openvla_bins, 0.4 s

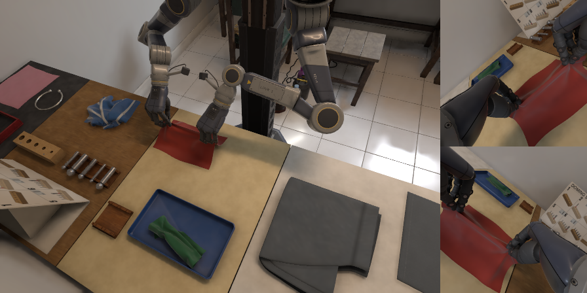R -196 -91 987, 16 67 73, -33 73 -60, 0, tips 14 44 124, 24 51 126, 4 55 124, -13 47 121, -28 49 109. L -47 -34 929, -4 59 81, 61 -62 48, 0, tips 12 -43 124, 23 -47 125, 4 -54 127, -12 -47 122, -28 -49 110. Base. Camera 800, -9 -58 -81

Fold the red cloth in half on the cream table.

126 107 105 123 126 130 0 128 129 128 128 128 128 128 128 128 128 128 128 128 128 128 127 108 105 123 125 130 0 128 128 128 128 128 128 128 128 128 128 128 128 128 128 128 128 128 128
